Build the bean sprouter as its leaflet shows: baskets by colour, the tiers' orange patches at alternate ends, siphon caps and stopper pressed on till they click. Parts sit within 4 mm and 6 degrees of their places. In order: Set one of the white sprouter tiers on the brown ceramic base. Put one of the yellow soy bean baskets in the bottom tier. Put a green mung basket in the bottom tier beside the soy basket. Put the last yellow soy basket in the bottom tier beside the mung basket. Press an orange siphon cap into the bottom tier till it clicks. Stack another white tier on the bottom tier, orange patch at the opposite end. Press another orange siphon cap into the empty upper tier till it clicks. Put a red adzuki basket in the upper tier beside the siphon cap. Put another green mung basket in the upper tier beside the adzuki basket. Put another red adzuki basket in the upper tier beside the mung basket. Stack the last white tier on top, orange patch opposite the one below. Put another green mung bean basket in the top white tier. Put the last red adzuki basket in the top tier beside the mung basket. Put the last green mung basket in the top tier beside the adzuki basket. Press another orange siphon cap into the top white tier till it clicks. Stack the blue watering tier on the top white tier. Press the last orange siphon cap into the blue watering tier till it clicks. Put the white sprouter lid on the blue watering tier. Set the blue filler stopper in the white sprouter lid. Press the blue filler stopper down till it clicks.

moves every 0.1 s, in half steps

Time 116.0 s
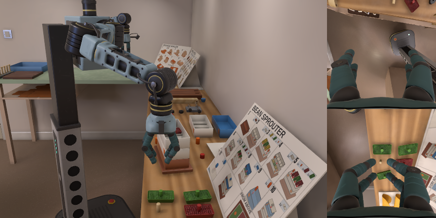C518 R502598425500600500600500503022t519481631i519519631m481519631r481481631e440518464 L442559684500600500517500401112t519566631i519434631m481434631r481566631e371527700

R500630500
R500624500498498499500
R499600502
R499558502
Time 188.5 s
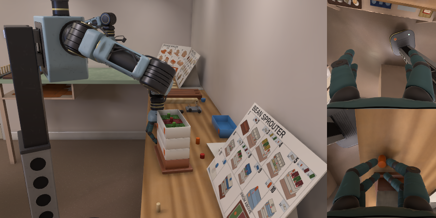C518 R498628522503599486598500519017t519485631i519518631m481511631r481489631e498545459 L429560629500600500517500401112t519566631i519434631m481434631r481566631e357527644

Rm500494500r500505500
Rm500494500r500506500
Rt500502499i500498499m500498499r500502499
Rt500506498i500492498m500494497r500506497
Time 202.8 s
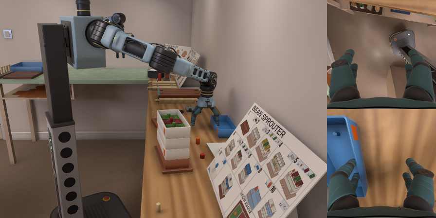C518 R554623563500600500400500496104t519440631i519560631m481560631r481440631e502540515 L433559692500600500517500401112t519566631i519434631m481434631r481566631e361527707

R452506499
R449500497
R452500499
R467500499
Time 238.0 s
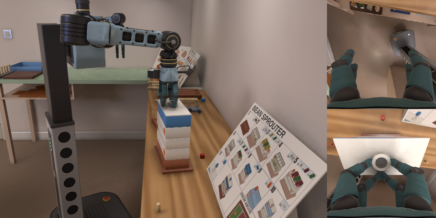C518 R507575489500600500520500402032t519476630i519524631m481504631r481494631e433511472 L433559692500600500517500401112t519566631i519434631m481434631r481566631e361527707

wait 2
Rt500509497i500485495m500484492r500515492
R498498499t500503500i500495499m500495498r500505498
Rt500499500i500501500m500501500r500499500
Rt500497500i500503500m500503500r500497500
R497498501t500495500i500505500m500505500r500495500
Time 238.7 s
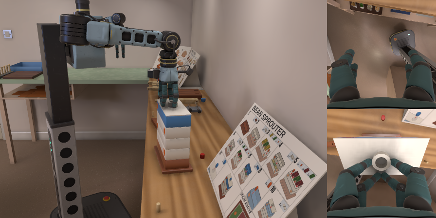C518 R507575490500600500520500402036t519474631i519526631m481506631r481492631e433511472 L433559692500600500517500401112t519566631i519434631m481434631r481566631e361527707

R497494501500498500500t500487500i500512500m500522500r500478500
R499472502499488502500t500490500i500509500m500524500
R501446503498474503500t500497500i500503500
R508424517497460505500t500505500i500497500r500491499
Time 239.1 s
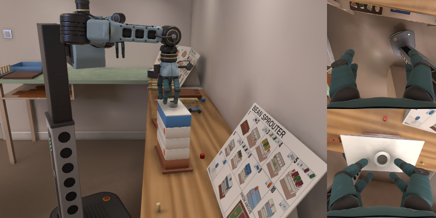C518 R507569490499600499529500404054t519464631i519534631m481528632r481472632e433510472 L433559691500600500517500401112t519566631i519434631m481434631r481566631e361527707

R517422538495450507500t500505500i500495500m500503499r500498499e544502496
R535454570495440507500t500505500
R550496600493434507500i500495499m500494499r500506499
R560528618493430507500t499500500i500499500m500499500r500501500
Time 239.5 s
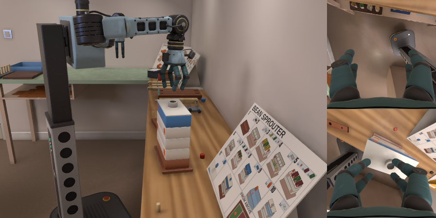C518 R512561500497600496558498418044t519470631i519530631m481529631r481471631e445511471 L432559691500600501517500401112t519566631i519434631m481434631r481566631e361527707

R563542628493428507500t500501500r500499500
R563546628492428504500m500502500
R562546629493428503500t500501500
R560546628493426500500
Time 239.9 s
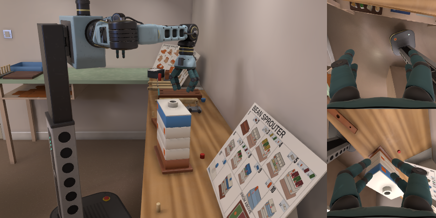C518 R525570525496599488590498456043t519470631i519530631m481529631r481471631e469515477 L433559692500600501517500401112t519566631i519434631m481434631r481566631e361527707

R557546629493426500500
R560546628491426499500
R560546628492428497500
R560546628493428495500e589538600
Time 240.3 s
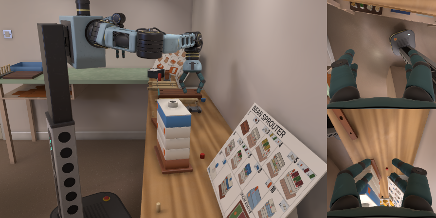C518 R536579548503598482600497499043t519470631i519530631m481529631r481470631e490523492 L433559692500600501517500401112t519566631i519434631m481434631r481566631e361526707

R558546627492426494500
R560544628493426493500
R558546627493426493500
R561546627494426491500
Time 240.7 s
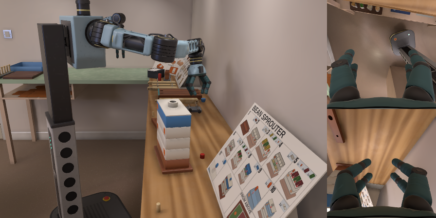C518 R547587571513597481590497543043t519470631i519530631m481529631r481470631e503529511 L433559692500600501517500401112t519566631i519434631m481434631r481566631e361526707

R561546624494428491500
R555542615497432491500
R548538600497438491500e515510588
R535538573500450490500
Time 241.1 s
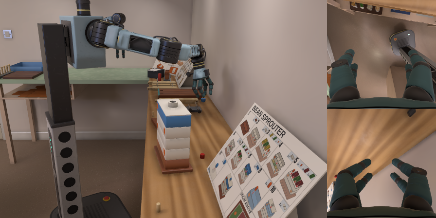C518 R556595591524596485566496575043t519470631i519530631m481529631r481470631e507533530 L433560692500600500517500401112t519566631i519434631m481434631r481566631e361526707

R524538546500462493500
R513528521502476494500
hold
R501504498
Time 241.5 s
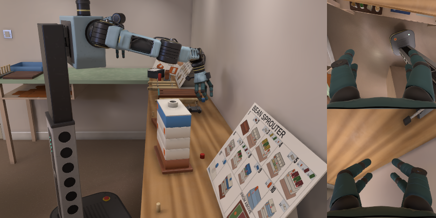C518 R559600596528595489555494583043t519470631i519530631m481529631r481470631e507534535 L433559692500600500517500401112t519566631i519434631m481434631r481566631e361526707

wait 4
R499500497
hold
hold
B501502500
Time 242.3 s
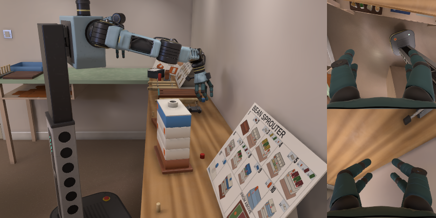C518 R559600596528595489555493583043t519470631i519530631m481529631r481470631e507535535 L433559692500600500517500401112t519566631i519434631m481434631r481566631e361526707

B505508500
R498498499 B511517500
B518527500
R499500509 B523535501
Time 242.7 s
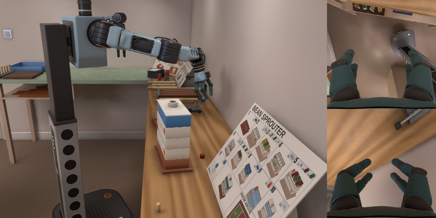C518 R560600605528595490555493583043t519470631i519530631m481529631r481470631e508535543 L433559701500600501517501401112t519566631i519434631m481434631r481566631e362527715

B527542501
B531547501
B534552500
B535555500
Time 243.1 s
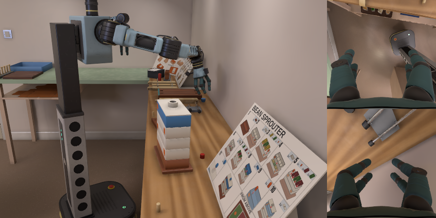C518 R561600632528595489555493584043t519470631i519530631m481529631r481470631e509535567 L435559727500600501517500401112t519566631i519434631m481434631r481566631e363527739

B536556501
B536555501
B534553501
B532549501
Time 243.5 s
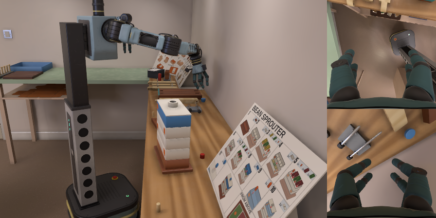C518 R563600658528595489554493584043t519470631i519530631m481529631r481470631e511535596 L436560753500600500517500402112t519566631i519434631m481434631r481566631e364526767

B529544500
B525538500
B520531500
B514523501
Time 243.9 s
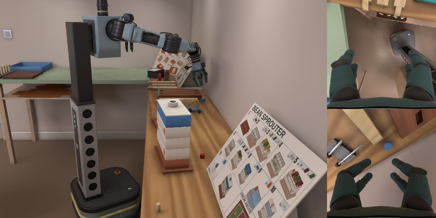C518 R564600680528595489554493584043t519470631i519530631m481529631r481470631e512535616 L437560775500600500517500402112t519566631i519434631m481434631r481566631e365526788

B508513500
hold
hold
hold
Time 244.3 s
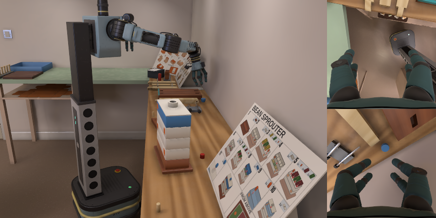C518 R564600681528595489554493584043t519470631i519530631m481529631r481470631e512535620 L437559776500600501517500402112t519566631i519434631m481434631r481566631e365526792

hold
hold
hold
hold
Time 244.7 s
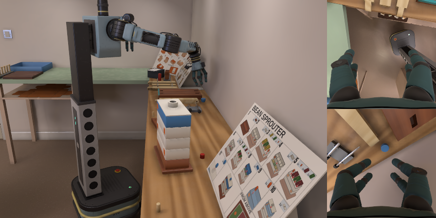C518 R564600682528595489554493584043t519470631i519530631m481529631r481470631e512535620 L437560777500600500518500402112t519566631i519434631m481434631r481566631e365526792

hold
hold
hold
hold
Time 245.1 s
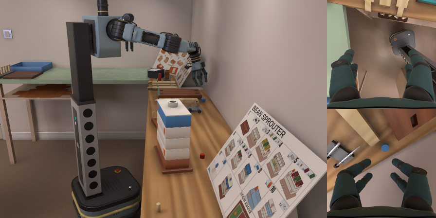C518 R564600681528595489554493584043t519470631i519530631m481529631r481470631e512535620 L437559777500600500517500402112t519566631i519434631m481434631r481566631e365526792

hold
R507516500
R517538500
R530562501
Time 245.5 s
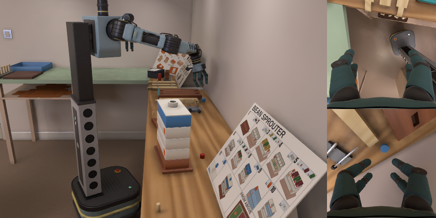C518 R566604682528595489554493584043t519470631i519530631m481529631r481470631e512536622 L437559777500600500517500402112t519566631i519434631m481434631r481566631e365526792

R537576503
R534574504
R528558502
R516534501
